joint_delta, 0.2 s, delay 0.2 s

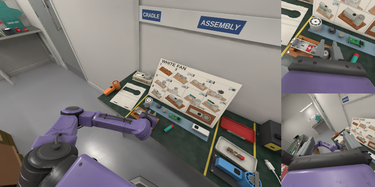R joints 145 107 93 141 131 58 -4, 290 -189 1430, 47 88 -7, 81 -47 -36, 94. L joints 46 50 102 131 -31 99 53, 491 133 977, 83 3 -55, 3 -100 0, 26. Torso joints 826. Base. Camera 122 36 1543, 63 30 -72, 44 -90 0

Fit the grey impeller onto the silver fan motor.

R500501500502500500500500 L552320522258481587492535 B500500500
